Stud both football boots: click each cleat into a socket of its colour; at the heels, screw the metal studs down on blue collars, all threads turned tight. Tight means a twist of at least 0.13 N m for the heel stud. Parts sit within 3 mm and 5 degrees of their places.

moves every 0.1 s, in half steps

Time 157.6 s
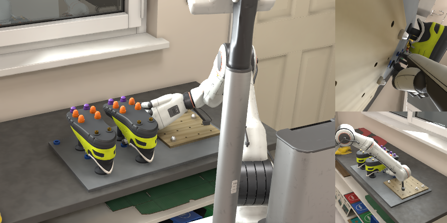C526 R483732711423533555447516416000t538619624i535704637m508558591r486554583l468553577e554638622

R500508497i503499501
Ri508499501
Ri512498501
Ri513498501
Ri513498501
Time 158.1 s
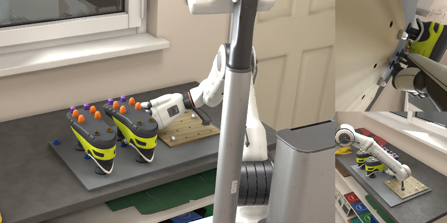C526 R482732711423535554447514416000t538619624i537704637m508558591r486554583l468553577e554638622

R503504500i513498502
R508504509i513497503
R514504518i512496504
R519504530
R522504540i508495505
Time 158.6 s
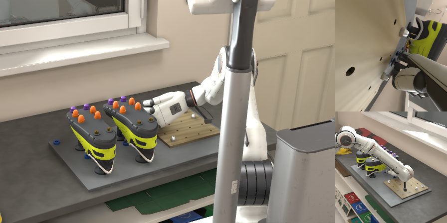C526 R485732716423535554447513416000t538619624i541704637m508558591r486554583l468553577e555640624

R523506546508500499500i505496505
R520506549i503496505
R515506552508500499500i501496504
R508506555i501501498
R503504555i501505493
